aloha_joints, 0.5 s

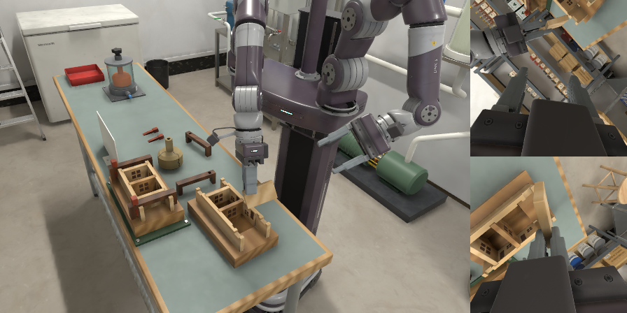R joints -42 34 30 71 11 23 -114, 452 191 203, 22 30 -93, 51 77 38, 11. L joints 65 10 28 121 -111 -67 -115, 337 329 318, 71 -52 -47, 17 78 -61, 62. Torso joints 836. Base. Camera 982 615 782, -60 -55 -58, -69 72 3
[1.137, 0.183, 0.490, 2.117, -1.933, -1.175, -2.009, 0.66, -0.737, 0.589, 0.531, 1.245, 0.195, 0.401, -1.985, 0.11, 0.836, 0.000, 0.000, 0.000]

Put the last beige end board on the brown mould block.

[1.138, 0.182, 0.490, 2.118, -1.933, -1.175, -2.010, 0.66, -0.729, 0.718, 0.529, 1.169, -0.058, 0.372, -2.124, 0.00, 0.836, 0.000, 0.000, 0.000]
